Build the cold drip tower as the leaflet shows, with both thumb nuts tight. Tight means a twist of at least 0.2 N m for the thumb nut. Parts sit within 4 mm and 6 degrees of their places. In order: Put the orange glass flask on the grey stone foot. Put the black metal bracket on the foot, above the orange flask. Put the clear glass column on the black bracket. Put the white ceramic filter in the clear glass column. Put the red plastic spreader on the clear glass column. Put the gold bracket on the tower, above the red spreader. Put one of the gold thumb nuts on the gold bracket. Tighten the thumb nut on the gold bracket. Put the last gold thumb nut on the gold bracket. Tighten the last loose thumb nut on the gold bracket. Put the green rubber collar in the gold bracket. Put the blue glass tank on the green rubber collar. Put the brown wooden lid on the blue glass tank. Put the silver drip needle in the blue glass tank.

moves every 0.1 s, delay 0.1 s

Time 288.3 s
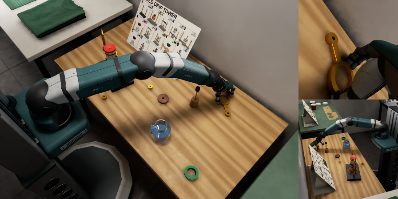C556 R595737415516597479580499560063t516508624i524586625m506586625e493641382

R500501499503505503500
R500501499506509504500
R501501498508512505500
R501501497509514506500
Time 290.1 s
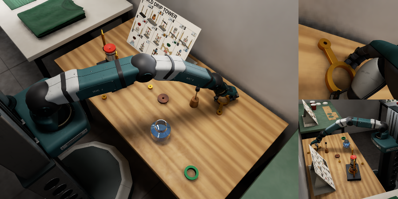C556 R595737414498599510599500515062t516508624i523585625m506584625e494642379

hold
Rt501528496
R500499500
R500490500
R500478501
R497464502
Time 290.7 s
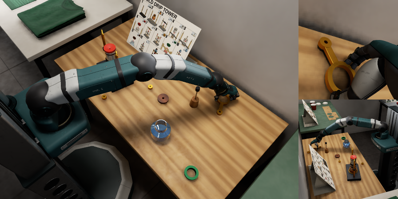C556 R595734414498599510599500515061t516508624i523585625m506584625e494640379

R493455504
R486452507500498500500
R478454511500497500500
R470460516500496500500
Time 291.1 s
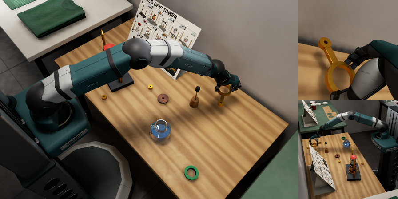C556 R591716416499599510599499516061t516508624i523585625m506584625e490625379

R464465519500495501500
R462469520500495501500
R461470520500495501500
R460470521500494501500
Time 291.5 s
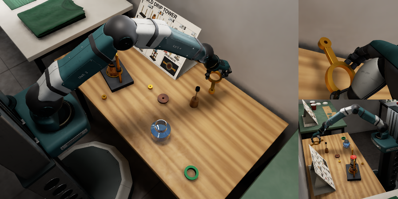C556 R575701424498599511597499523061t516508624i523585625m506584625e480606381

R460470521499494501500
R459471521499494501500
R458472521500494501500
R456475520500493500500
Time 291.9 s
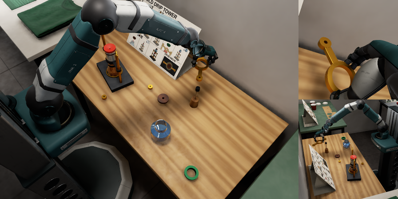C556 R558688432497599510595500531061t516508624i523585625m506584625e467593381

R454479518500493500500
R451484516500493501500
R449488515499493501500
R448490513499492501500
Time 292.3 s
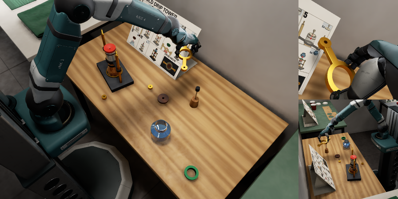C556 R538680439497599510591499541061t516508624i523585625m506584625e453582380

R448491513500492501500t500529496
R447491513500492501500
R447491513500491501500
R447491513500491500500
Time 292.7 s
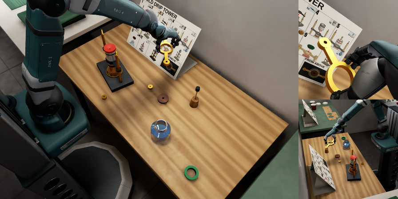C556 R516676444495600509586499551061t515508624i524585625m506584625e440575376

R447492513500490501500
R447492513499490501500
R447491513500489501500
R447491513500489500500
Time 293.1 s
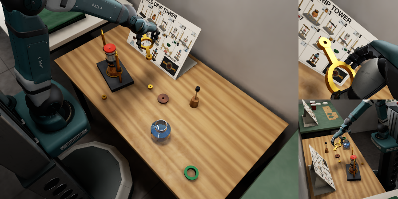C556 R494672448494600508577500563061t515508624i524585625m506584625e428571371

R447491513500488501500
R446491514500488501500
R446492514500488501500
R447494513500487501500t503528496
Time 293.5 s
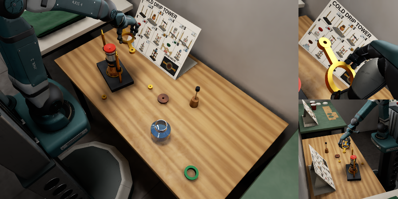C556 R472669453493600507565499576061t514509624i524585625m506584625e419569364

R450497512500488501500
R461503510500491501500
R474509507500494501500
R486508504
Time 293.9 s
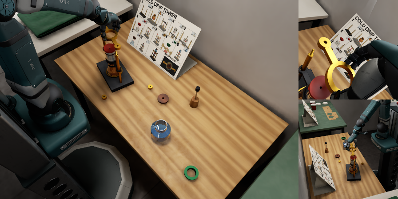C556 R454669457492600505553500585061t515508624i524585625m506584625e415568360

R493502502500499500500
R497499501500499500500
hold
R500501501
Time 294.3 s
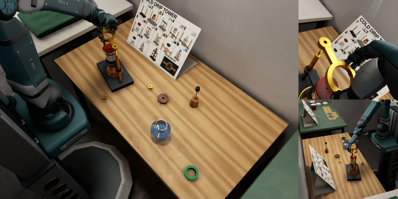C556 R452670457492600505551500586061t515508624i524585625m506584625e415569361

R500505500499501501500
R501508499
R501509499
R500509500499500500500
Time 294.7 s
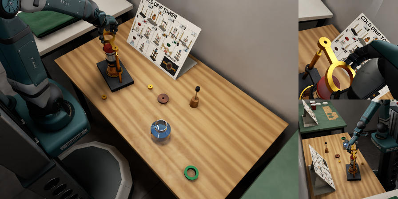C556 R452673457491600504552501586061t515508624i524585625m506584625e416569363

R500509500
R500508500
R500508500
R500508500
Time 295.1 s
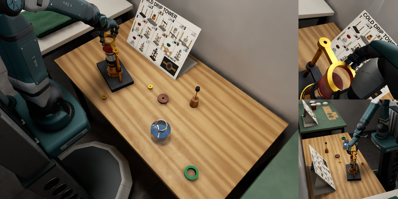C556 R452676457491600503552502586061t515508624i524585625m506583625e417569365

R500509500
R500507500
R500504500
hold
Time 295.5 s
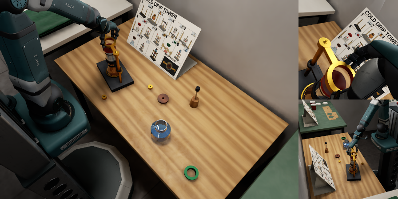C556 R452680457491600503552502586061t516508624i524585625m506583625e418569368

hold
Rt501522498i499489500m501490499
Rt500507500i500496500m500497500
Rt500499500i500501500m500501500
Rt500497500i500503500m500503500
Rt500495500i500505500m500505500
Rt500489500i500513500m500513500
Ri500509500m500510500
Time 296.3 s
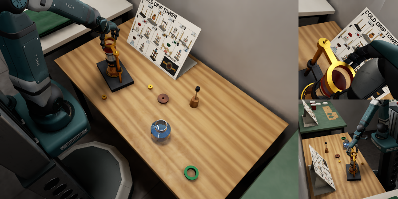C556 R452680457491600503552502586068t516505625i524588626m506587625e418569368

Rt500495500
hold
Ri500499500
hold
Rt500501500
hold
R500499500
R500494500
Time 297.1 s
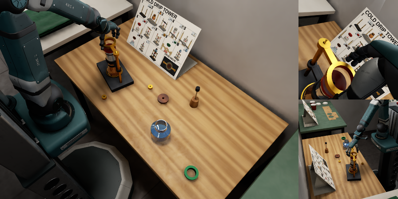C556 R452680457491600503552502586084t516497625i524596626m506596625e418569368

R500486500
R500479499
R500475499
R500477500
